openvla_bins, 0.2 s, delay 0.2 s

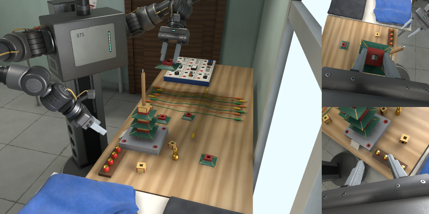R -229 74 1061, 54 51 67, 50 45 -74, 57. L 30 -181 1080, -22 97 -10, -94 -18 28, 39. Base. Camera 762, 1 -86 -51

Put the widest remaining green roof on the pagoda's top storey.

128 128 128 128 128 128 132 103 130 125 127 123 126 67 128 128 128
